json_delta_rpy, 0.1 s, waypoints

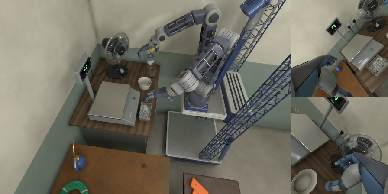R 636 -51 1186, -4 7 -100, 100 -6 -5, 57, tips 13 5 105, 18 73 106, 3 75 105, -10 76 102. L 503 389 1267, 0 -7 -100, -100 0 0, 81, tips 13 26 94, 18 -102 96, 3 -104 96, -11 -104 94. Camera 541 921 1946, 4 -62 -78, -99 -13 5

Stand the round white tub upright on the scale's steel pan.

{"right": {"position": {"x": 10.9, "y": -5.1, "z": -50.8}, "rotation": {"roll": 5.1, "pitch": 2.6, "yaw": -4.9}, "grip": 0.46, "thumb": {"thumb_x": 0.0, "thumb_y": 11.0, "thumb_z": 0.0}, "index": {"index_x": 0.0, "index_y": -10.0, "index_z": 0.0}, "middle": {"middle_x": 0.0, "middle_y": -12.0, "middle_z": 0.0}, "ring": {"ring_x": 0.0, "ring_y": -11.0, "ring_z": 0.0}}, "left": {"position": {"x": 12.9, "y": -19.7, "z": -46.8}, "rotation": {"roll": -4.7, "pitch": -0.2, "yaw": 0.0}, "thumb": {"thumb_x": -0.1, "thumb_y": -1.3, "thumb_z": 0.7}, "index": {"index_x": 0.1, "index_y": 0.8, "index_z": 0.6}, "middle": {"middle_x": 0.0, "middle_y": 1.0, "middle_z": 0.0}, "ring": {"ring_x": 0.0, "ring_y": 3.1, "ring_z": 2.1}}}
